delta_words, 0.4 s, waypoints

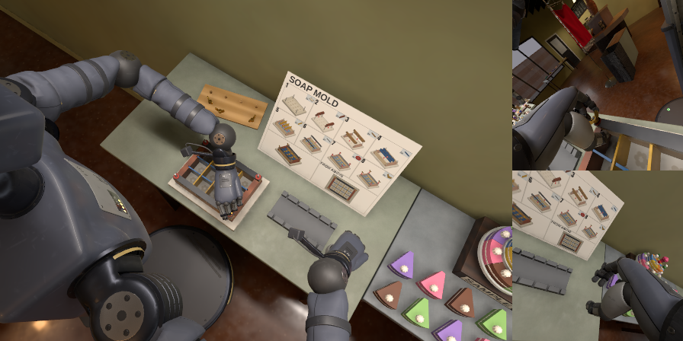R 205 856 130, -1 100 0, 75 1 66, 36, tips 15 21 125, 24 72 126, 6 72 126, -10 40 66, -21 39 59. L -87 965 271, 2 96 -27, -9 27 96, 23, tips 15 -21 124, 14 -76 126, 6 -44 74, -10 -40 66, -21 -39 60. Base. Camera 1054, 1 93 38, 100 -1 0

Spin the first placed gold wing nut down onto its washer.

R left 1t500500500i500500500m500500500r500500500l500500499 L right 9 down 1 away 27 tipaway 0 close 1t500500500i501504499m500500500r500500499l500500499 B500500500
